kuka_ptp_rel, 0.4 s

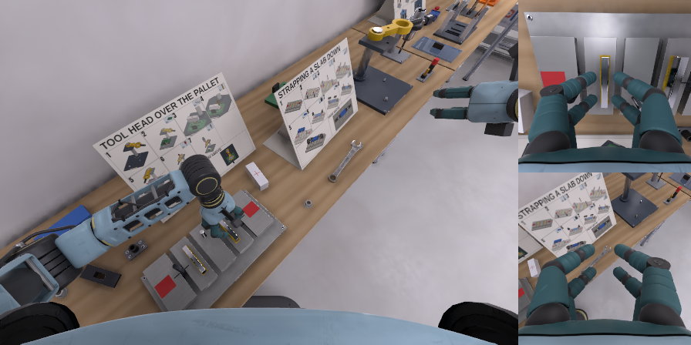R joints -28 71 41 127 66 -62 111, 498 -390 1187, 76 7 -64, 9 -100 0, 24, tips 19 -20 131, 19 20 131, -19 20 131, -19 -20 131. L joints 26 33 -56 110 50 -93 13, 344 91 888, -12 -13 -98, -71 71 0, 20, tips 19 18 131, 19 -18 131, -19 -18 131, -19 18 131. Torso joints 819. Base. Head 0 57. Camera 122 -1 1505, 54 0 -84, 0 -100 0

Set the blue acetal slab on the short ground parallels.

R: PTP_REL {A1 0.00, A2 -0.07, A3 0.10, A4 0.21, A5 -0.07, A6 -0.15, A7 0.11}
R: GRIP(23.9)
L: PTP_REL {A1 -4.15, A2 10.52, A3 8.96, A4 11.03, A5 6.61, A6 -1.82, A7 6.08}
L: GRIP(67.8)
L: SET_thumb({thumb_x 0.0, thumb_y 27.0, thumb_z 0.2})
L: SET_index({index_x 0.0, index_y -26.9, index_z 0.1})
L: SET_middle({middle_x 0.0, middle_y -26.9, middle_z 0.1})
L: SET_ring({ring_x 0.0, ring_y 26.6, ring_z 0.1})
